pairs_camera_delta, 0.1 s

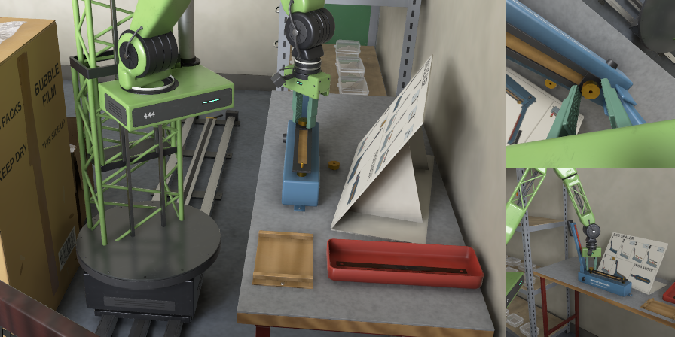R 125 -109 1671, -2 89 46, -68 -36 64, 36. Base. Camera 757, 2 -89 -46

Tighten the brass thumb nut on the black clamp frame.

position x=+0 y=+0 z=+0 rotation rx=+0.5 ry=-17.7 rz=-9.3
